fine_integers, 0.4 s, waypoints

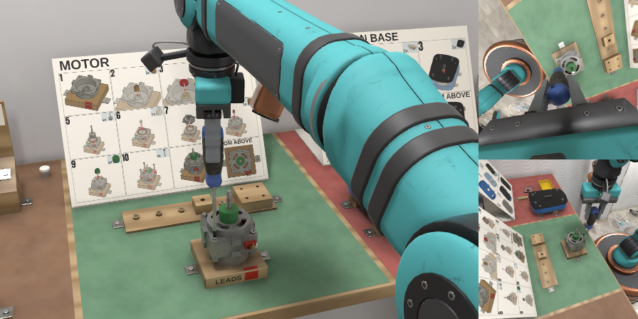R 495 -55 254, 0 0 -100, 91 -42 0, 33. Camera -180 280 655, 76 -43 -49, -48 -88 2
49509,-5532,25430,26395,16948,-8,3295

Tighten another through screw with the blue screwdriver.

49659,-5813,25219,31349,2595,-96,74
